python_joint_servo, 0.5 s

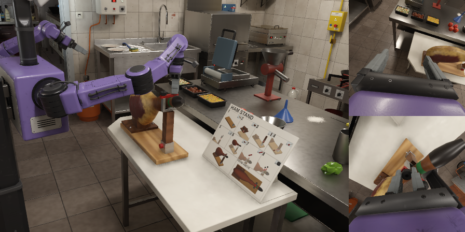R joints 103 27 93 60 48 131 32, 621 -195 344, 0 0 -100, -71 -70 0, 27. L joints 101 116 112 133 70 76 -1, 426 440 436, 82 -1 -58, -1 -100 0, 94. Torso joints 792. Base. Camera -222 -1270 774, 57 73 -38, 80 -60 4
right.servo_j([1.800, 0.466, 1.627, 1.040, 0.841, 2.278, 0.554])
right.gripper.move(0.027)
left.servo_j([1.755, 2.022, 1.958, 2.313, 1.226, 1.321, -0.024])
left.gripper.move(0.094)
torso.move(0.792)
base.move(0.000, 0.000, 0.000)

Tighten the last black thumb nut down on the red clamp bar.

right.servo_j([1.712, 0.458, 1.790, 1.045, 0.646, 2.384, 1.783])
right.gripper.move(0.000)
